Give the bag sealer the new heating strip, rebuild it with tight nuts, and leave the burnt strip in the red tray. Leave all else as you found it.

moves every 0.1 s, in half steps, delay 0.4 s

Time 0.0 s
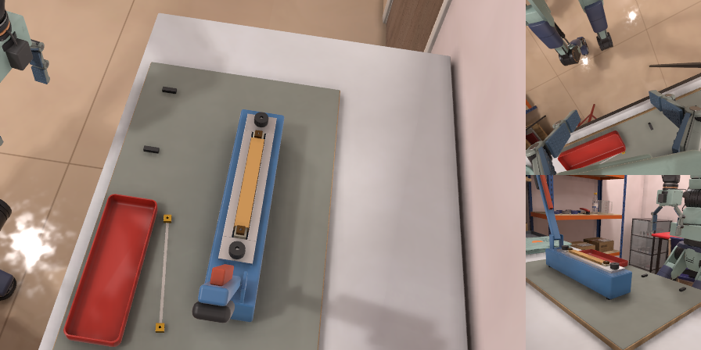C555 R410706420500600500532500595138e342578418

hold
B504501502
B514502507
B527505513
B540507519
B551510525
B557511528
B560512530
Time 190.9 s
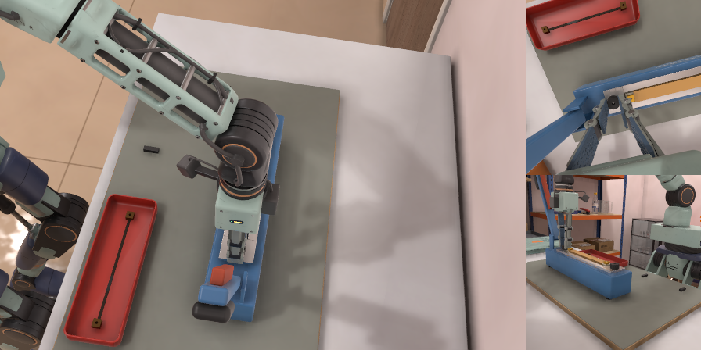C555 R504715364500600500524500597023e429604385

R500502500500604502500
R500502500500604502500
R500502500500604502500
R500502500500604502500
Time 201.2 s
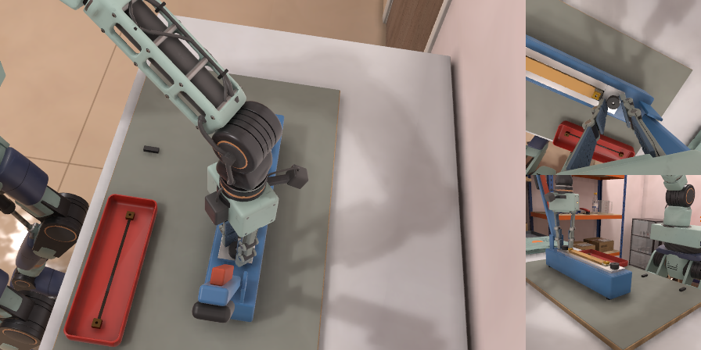C555 R504716364500600500553500415029e436605403

R510482575500438500500
R513488585500414500500
R513492587500400500500
R513494589500394500500
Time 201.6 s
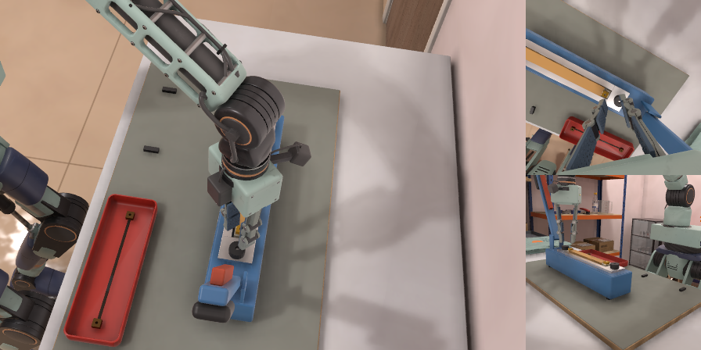C555 R505709369500600500560500420029e434602405

R513494593502392500500
R513494591502392500500
R515496589500390500500
R513500587500394500500
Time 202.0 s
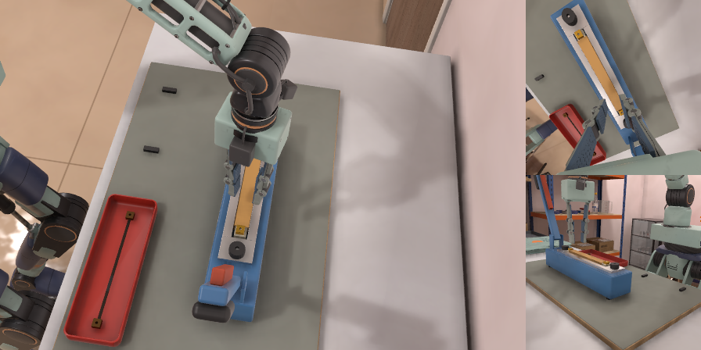C555 R508706388500600500597500475029e431598410

R513502589502396500500
R513502583502404500500
R512504575500420500500e512514503
R508508565500442500500e514514505
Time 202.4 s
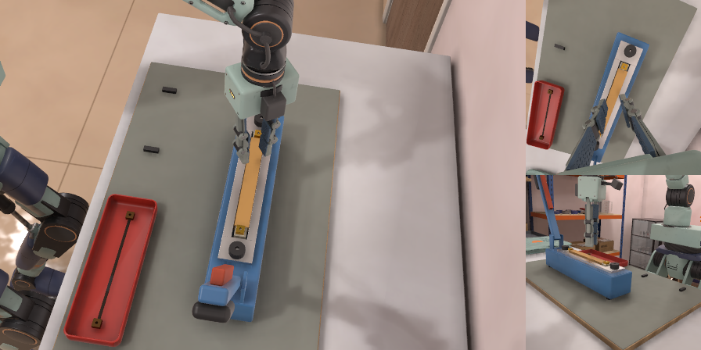C555 R511705408500600499584500554029e430598412

R509510557502462500500e513514513
R506514542502480500500
R504516526
R503510510
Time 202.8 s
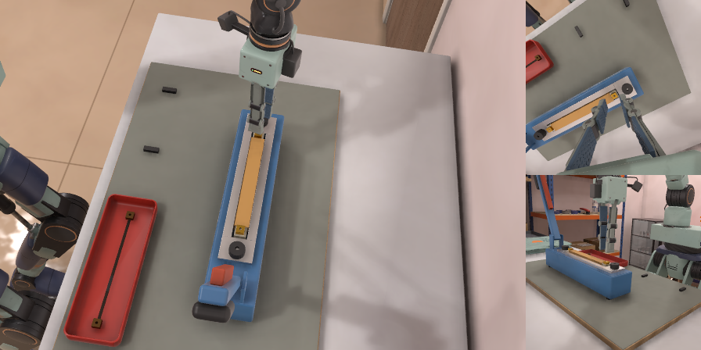C555 R513706426500600499533501594029e433600414

R500504504500500500500
hold
hold
R500500498
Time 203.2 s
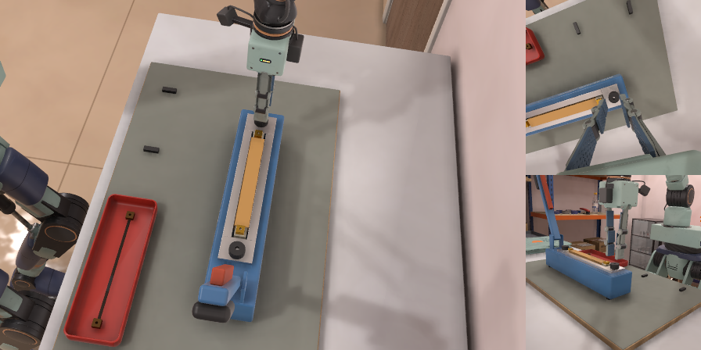C555 R515709433500600500520500598029e435603417

hold
hold
hold
R500516500
R498530498
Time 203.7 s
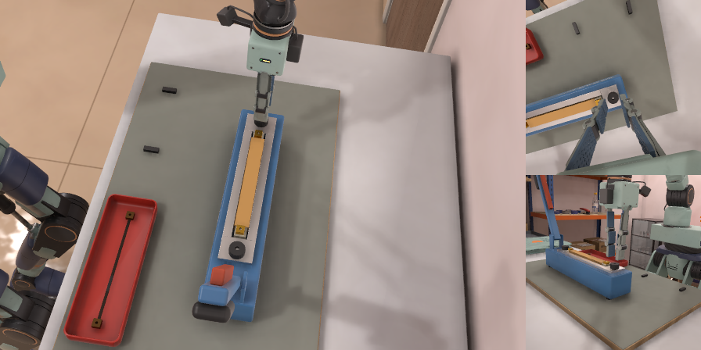C555 R515709434500600500520500598029e436603417

R498532498
R500522500
R500512500
hold
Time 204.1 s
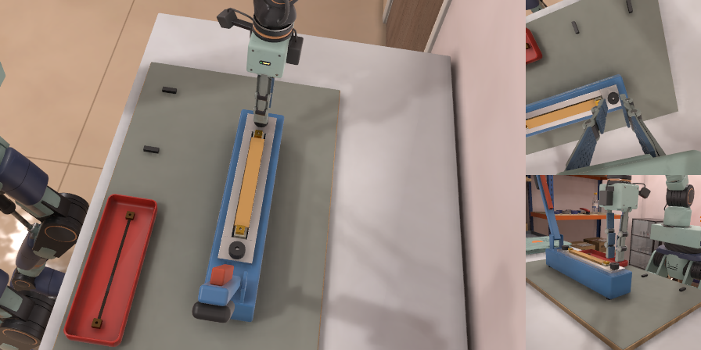C555 R515711433500600500520500598029e436603417

R500500500
R500500500500500500488
hold
hold
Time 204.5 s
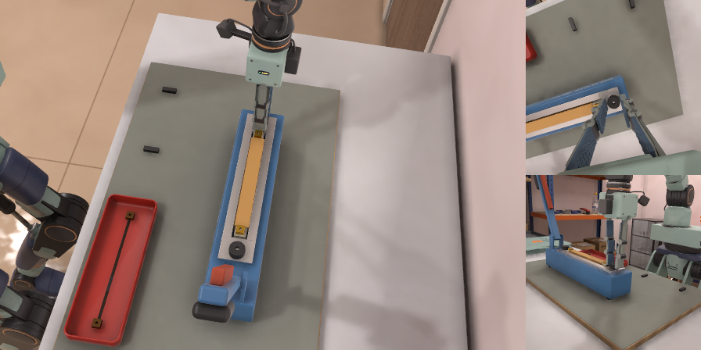C555 R514715433500600500520500598029e437605417

hold
hold
R500500498500500500492
hold
hold
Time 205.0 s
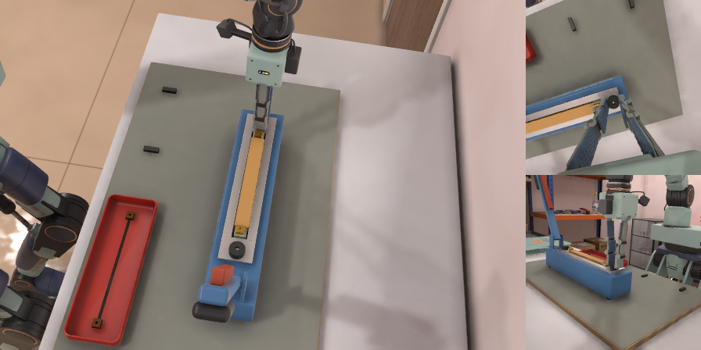C555 R515715434500600500520500598024e437605417

R500500500500524500490
R500500500500552500500
R500500500500568500500
R500500500500570500500
R500500500500562500500
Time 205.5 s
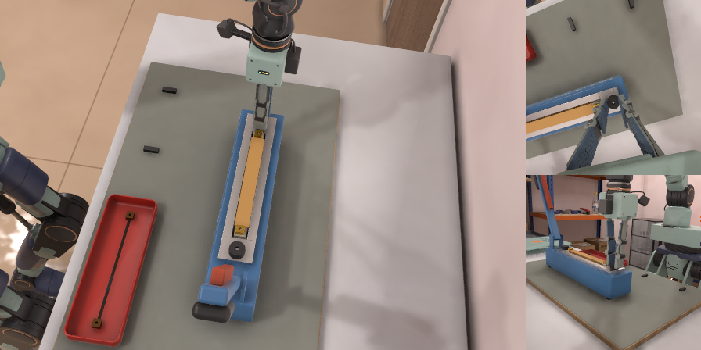C555 R515715433500600500520500598024e437605417

R500500500498552500500
R500500500498532500500
R500500500500518500500
R500500500500512500500
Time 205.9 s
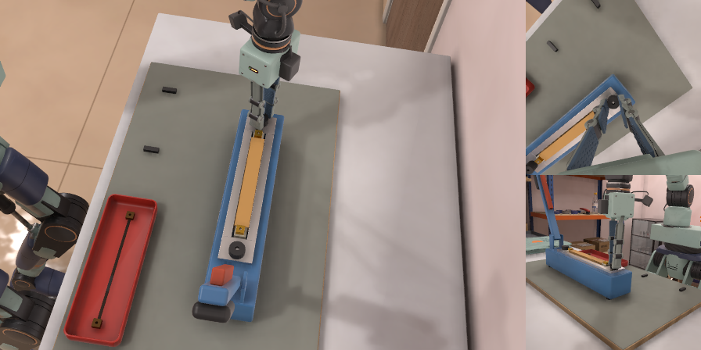C555 R515715433500600500560500580023e437605420

R500500500500512500500
R500500500500510500500
R500500500500510500500
hold
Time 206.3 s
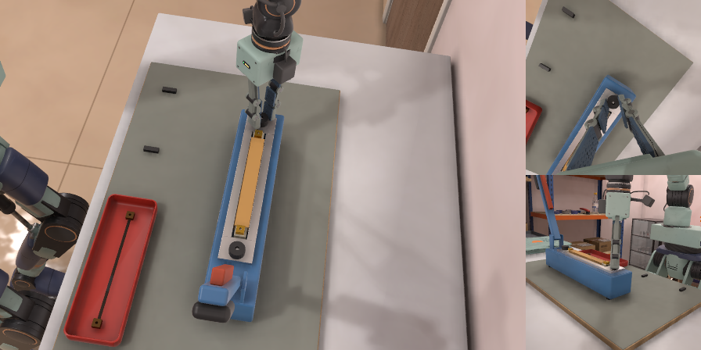C555 R515715433500600500578500562023e437604423

hold
R500500500500504500510
R500500500500504500506
hold
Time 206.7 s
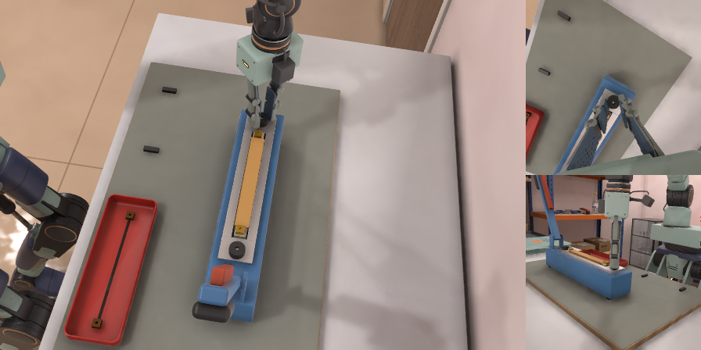C555 R515715433500600500582500558023e437604423

hold
R500498500500500500540
R500482500500500500540
R498464500500500500540
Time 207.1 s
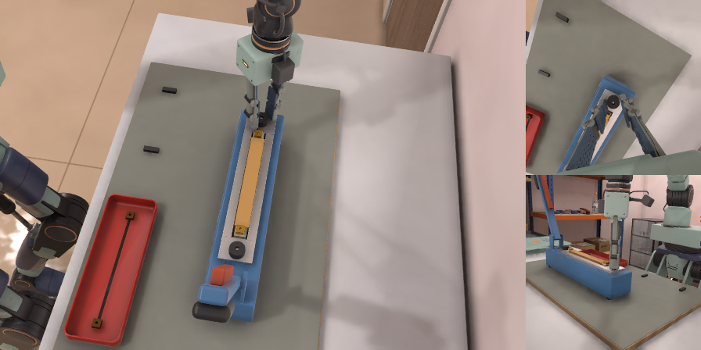C555 R515715433500600500583500556029e437604423

R484450501500500500540
R468442504500500500540
R450432507500500500540
R437428508500500500540
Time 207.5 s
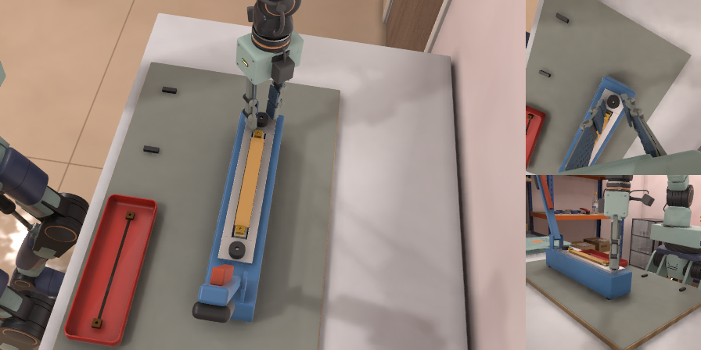C555 R515714433500600500583500556040e436604423

R429426510500500500540
R429430510500500502528
R437442508
R448456507
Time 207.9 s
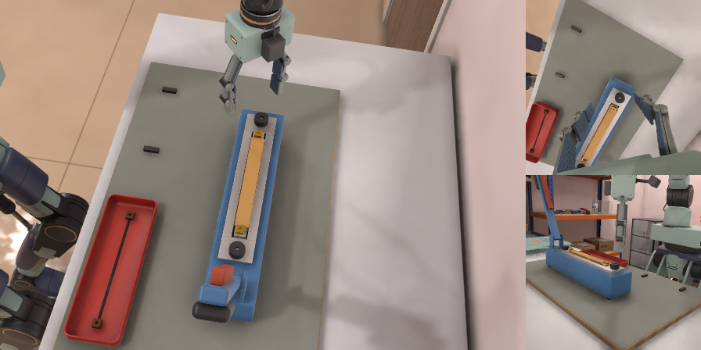C555 R508702434501600500583499556096e427595423

R462474506
R476490505
R488500501
hold
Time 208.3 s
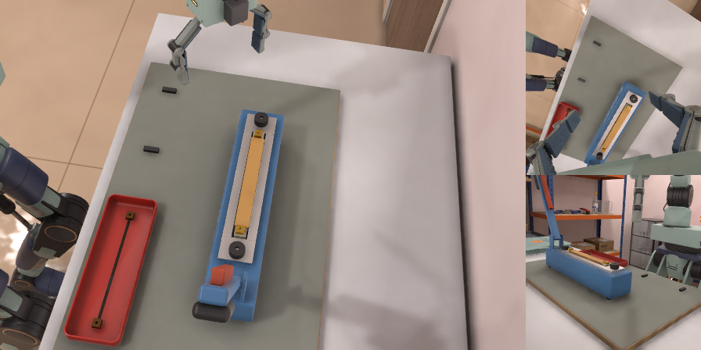C555 R494686436501600500583499556138e411584422

hold
hold
hold
hold
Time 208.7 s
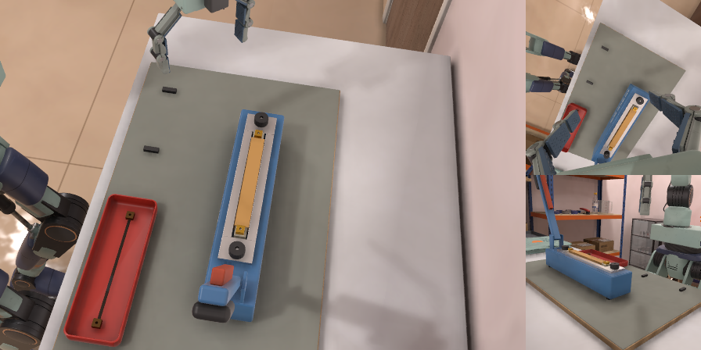C555 R487683437500600500583499556138e405581422

hold
hold
hold
hold
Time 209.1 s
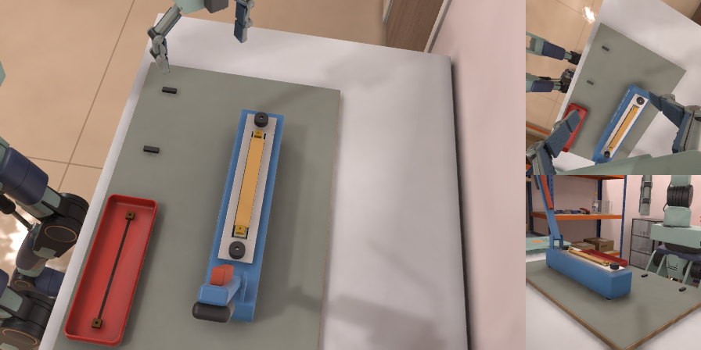C555 R487683437500600500583500556138e406582422

hold
hold
hold
hold
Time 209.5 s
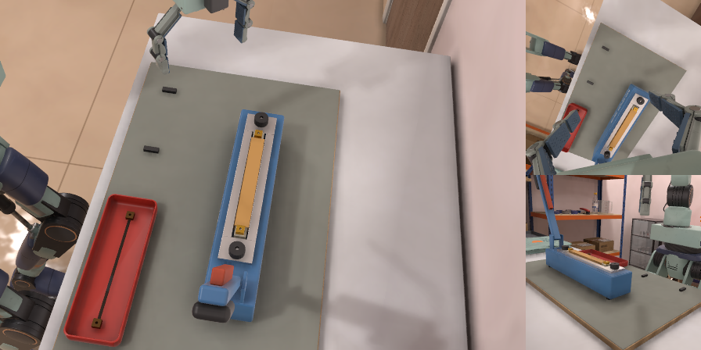C555 R487683437500600500583500556138e406582422

hold
hold
hold
hold
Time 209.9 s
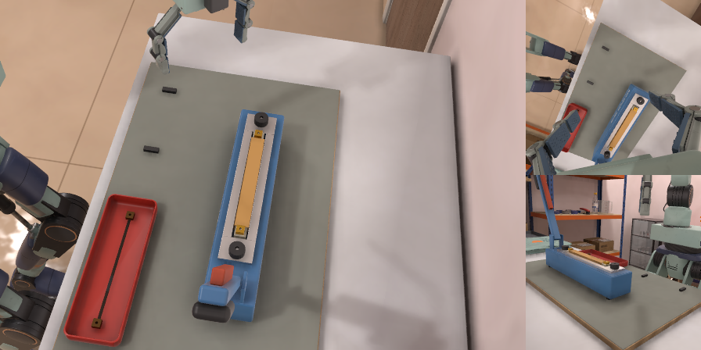C555 R487683437500600500583500556138e406582422

done
